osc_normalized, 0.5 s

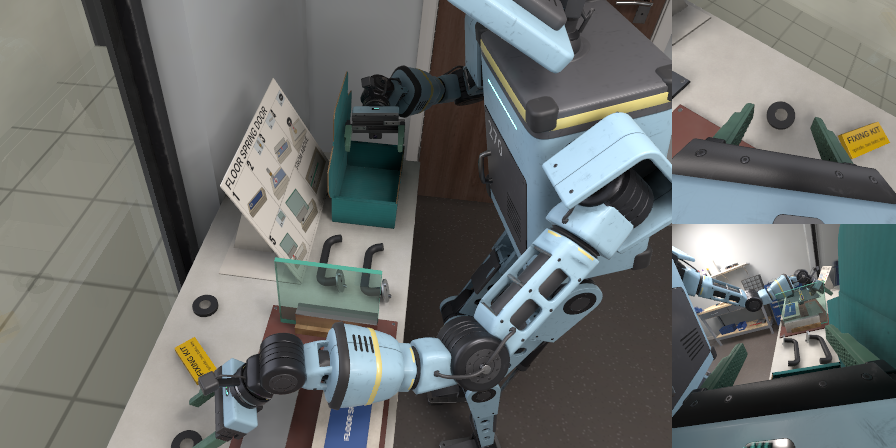R 332 -172 197, 18 98 -7, 98 -19 -6, 110. L 708 414 71, 72 6 -69, 8 -100 0, 80. Base. Camera 526 892 972, -7 -72 -69, -100 10 0

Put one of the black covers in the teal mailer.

[0.000, 0.000, 0.000, 0.000, 0.000, 0.000, -1.00, 0.025, 0.004, -0.040, -0.001, 0.012, 0.004, -0.45, 0.000, 0.000, 0.000]
